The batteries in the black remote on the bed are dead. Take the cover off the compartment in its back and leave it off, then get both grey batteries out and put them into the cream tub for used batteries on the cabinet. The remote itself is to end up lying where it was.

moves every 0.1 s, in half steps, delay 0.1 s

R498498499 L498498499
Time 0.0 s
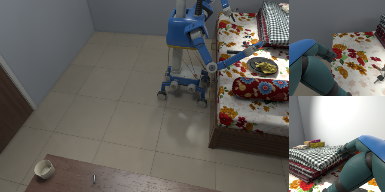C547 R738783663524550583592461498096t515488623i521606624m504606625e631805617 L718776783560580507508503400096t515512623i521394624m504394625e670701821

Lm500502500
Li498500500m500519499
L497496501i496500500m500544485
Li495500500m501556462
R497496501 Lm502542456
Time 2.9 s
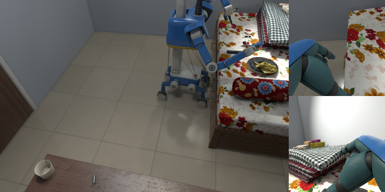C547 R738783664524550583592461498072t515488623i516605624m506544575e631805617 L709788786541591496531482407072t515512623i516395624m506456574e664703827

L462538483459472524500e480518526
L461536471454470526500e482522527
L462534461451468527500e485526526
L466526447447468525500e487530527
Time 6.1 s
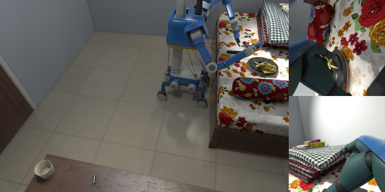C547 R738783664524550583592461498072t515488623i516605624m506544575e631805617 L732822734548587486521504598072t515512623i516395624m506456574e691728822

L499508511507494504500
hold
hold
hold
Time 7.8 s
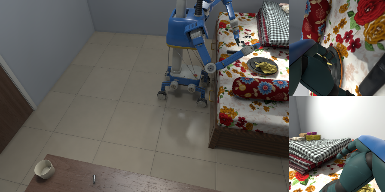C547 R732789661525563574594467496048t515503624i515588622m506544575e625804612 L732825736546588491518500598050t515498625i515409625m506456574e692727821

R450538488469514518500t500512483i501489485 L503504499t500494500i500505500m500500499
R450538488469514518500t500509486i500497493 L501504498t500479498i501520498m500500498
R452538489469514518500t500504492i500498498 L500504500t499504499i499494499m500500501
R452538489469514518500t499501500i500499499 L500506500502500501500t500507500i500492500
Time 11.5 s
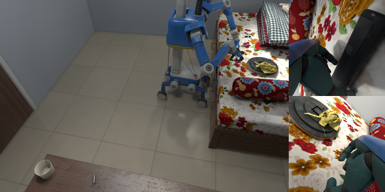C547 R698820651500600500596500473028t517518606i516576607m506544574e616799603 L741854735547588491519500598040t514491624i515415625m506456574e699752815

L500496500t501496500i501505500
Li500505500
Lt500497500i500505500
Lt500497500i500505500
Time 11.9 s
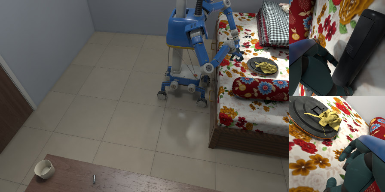C547 R698820651500600500596500473028t517518606i516576607m506544574e616799603 L741853735547588491519500598034t515487624i515420625m506456574e700752815

Lt500496500i500505500
Lt500496500i500505500
Lt500501500i500505500
Lt500496500
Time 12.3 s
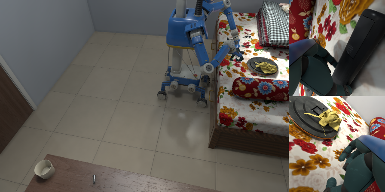C547 R698820651500600500596500473028t517518606i516576607m506544574e616799603 L741853735547588491519500598029t515484624i515425626m506456574e700752815

Lt501489499i501510498m500500497
R499498502 L498494499501498503500t501481497i502516496
R501500507 L497490496500494504500m500500497
R503504513 L494490486501486512500t501482497i502517497m500500497
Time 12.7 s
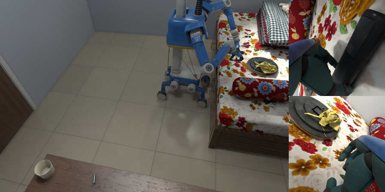C547 R698820651500600500596500473028t517518606i516576607m506544574e617799604 L741853734545589492517500599027t515483624i515427625m506456571e700751814

R502504514 L490492479502476519500m500500497
R502504514 L491492473502470523500i502516497m500500497
R503504513 L490494475500468522500m500500497
R504504515 L490496475499468524500
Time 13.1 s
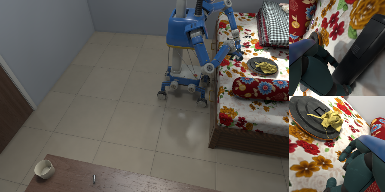C547 R699821654500600500596500473028t517518606i516576607m506544574e618800605 L739852730532595500498500600027t515483624i516427626m506456568e701752812

R504504515 L489496477497468523500i501516496m500500497
R502504514498500499500 L490494475496468522500
R502504514 L487496476495470524500t502483497m500500497
R501504516 L487496476495470524500
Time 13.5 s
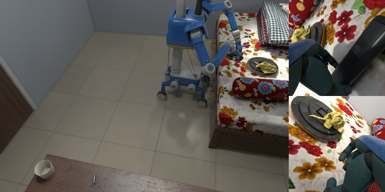C547 R700823657500600500596500473028t517518606i516576607m506544574e620801607 L736852726518598503478501597027t515483624i515427625m506456565e702755811

R504504515 L487496476493470523500
R504504515 L485498477491468522500m500499499
R504504515 L486496479489468521500
R502504514 L484496479487468521500
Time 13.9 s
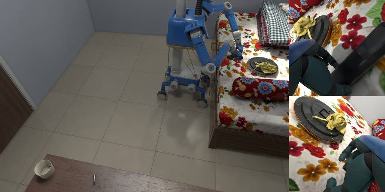C547 R701824660500600500596500473028t517518606i516576607m506544574e622803609 L733852721500600500457500590027t515483624i515427625m506456563e702758809

R502504514 L484498479487470521500
R502504514 L482498478487470518500
R504504515 L482498478484468519500
R502504514 L481498479484468519500
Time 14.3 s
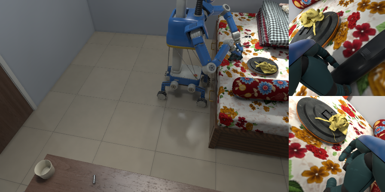C547 R702825663500600500596500473028t517518606i516576607m506544574e624804611 L730852716488599489438501578027t515483624i515427625m506455563e700765810

R502504514 L482498478485470517500
R502506514 L480498477483470516500
R504504515 L479498476481468515500
R504504515 L478500478480468513500
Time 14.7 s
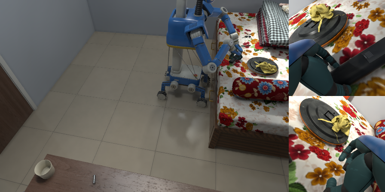C547 R703827666500600500596500473028t517518606i516576607m506544574e625805613 L726852711479594474422500563027t515483624i515427625m506455563e696773812

R502504514 L476500477479468512500e464556509
R502504514 L476500477479470512500e459560506
R504504515 L475498474477470511500e452566503
R504504515 L473500473478468509500
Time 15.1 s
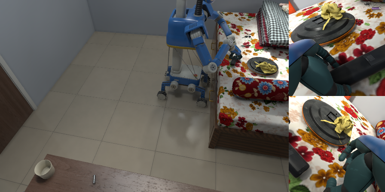C547 R704828669500600500596500473028t517518606i516576607m506544574e627806616 L721852705479587456410500544027t515483624i515427625m506455563e688785814

R502504514 L474500476478470509500
R501502512 L483502485486480506500
R500502509 L492504494495490502500
R500500504
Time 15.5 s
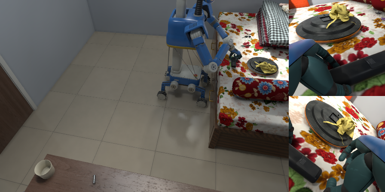C547 R704829672500600499596500473028t517518606i516576607m506544574e629807618 L718853701483580443404500527027t515483624i515427625m506455563e677798814

hold
L500498500498500499500t501485498i501513498
hold
hold
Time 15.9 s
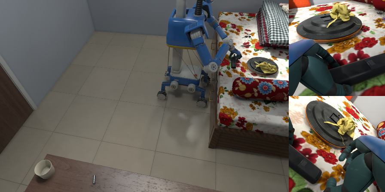C547 R704829673500600500596500473028t517518606i516576607m506544574e629807618 L718853701484580442404500526027t515483624i514427626m506455563e676800814

L498502499t501489498i502510498
L498504499t501488498i502511498
Lt501486497i502513497
L498504499t500483497i502516496
Lt500480496i502518495
Lt500477496i502521495
Lt501474495i503523494
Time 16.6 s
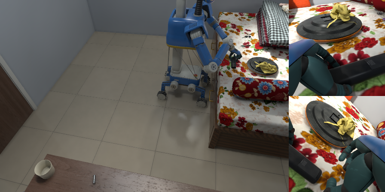C547 R704829672500600499596500473028t517518606i516576607m506544574e629807618 L718854701484580442404500526027t516484624i515427625m506455563e676800813

Lt501472493i503525493
R502502501
R511518510502498505500
R521540520504498511500
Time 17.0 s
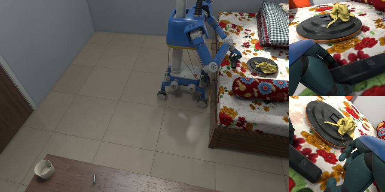C547 R705830673500600500596500473028t517518606i516576607m506544574e630808619 L718854701484580442404500527026t516483624i515427625m506455563e676800813

R532560530504498518500
R537572534505498521500
R532570530505500516500e530506535
R522560522504500511500
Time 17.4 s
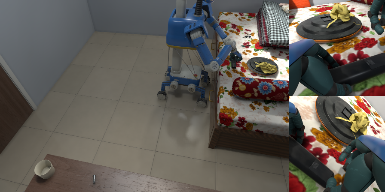C547 R710841678489599502596511474028t517518606i516576607m506544574e634809625 L718854701484580442404501527026t516483624i514427625m506455563e676800813

R513546511
R504536504502500501500
R500526500502500501500
R498518499
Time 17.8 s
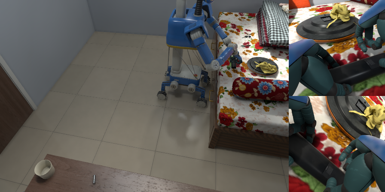C547 R713852681484599504595517475028t517518606i516576607m506544574e636811629 L718854701484580442404501527026t516483624i514427625m506455563e676800813

R498508499
Lt500473494i504526493
hold
hold
Rt500505500i501495500
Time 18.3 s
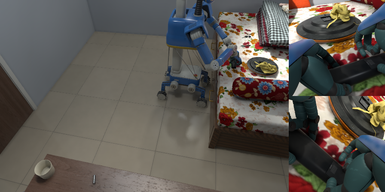C547 R713855681483598504595517475028t517518606i516576607m506544574e635811629 L718854701484580442404500526026t516483624i515427625m506455563e676800813

hold
Rt499500500
Ri500495500
Rt500498500i500495500
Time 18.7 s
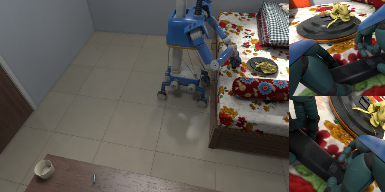C547 R713855681483598504595517475024t516519607i517572607m506544574e635811629 L718854701484580442404500526026t516483624i515427625m506455563e676800813

hold
Rt501506499i501497498m500500499
Rt501512497i502492496m500500497
Rt501516496i502488494
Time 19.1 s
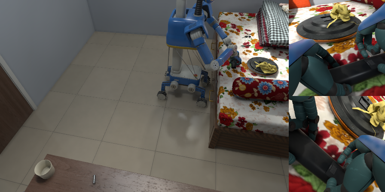C547 R713855681483598504595517475023t516519607i517570608m506544573e635811629 L718854701484580442404500526026t516483624i515427625m506455563e676800813

Ri502486494m500500497 Lt499473493
Rt501515496i502485494m500500497
R501500498500500504500m500500497
R501498498501500507500m500500497
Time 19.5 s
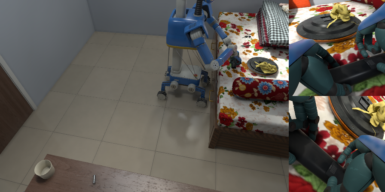C547 R713854681483598504595518475021t516521607i517570608m506544570e635811629 L718854701484580442404500526026t516483624i515427625m506455563e676800813

R501498498503500508500
R501498498503500508500t502515494m500500497
R500498500503500508500
R500496500502500505500m500500497
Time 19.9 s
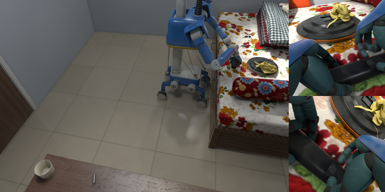C547 R713854681477597506594524475021t516520608i517569607m506544567e637810630 L718853701484580442404500526026t516483624i515427625m506455563e676800813

hold
Rt501516493m500501498
R498498499
hold
hold
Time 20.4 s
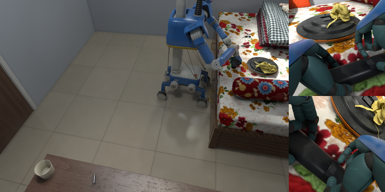C547 R713854681476597506594525475022t517520608i517569607m506545564e638810630 L718853701484580442404500526026t516483624i515427625m506455563e676800813

R500496500502500505500
R501496498502500510500
R501494498503500513500
R501494498503500513500
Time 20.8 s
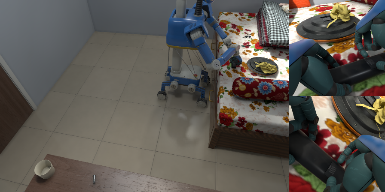C547 R713854681471595507592530475010t517528605i518561604m506545564e639810631 L718853701484580442404500526026t515483624i515427625m506455563e676800813

R501494498504500511500t501510497i501494499m500500499
R501496498504500511500t500492503i498512506m500499509 Lt498473493i504526492
R500498500503500508500t499489504i497515506m500499510
Rt500488504m500500508
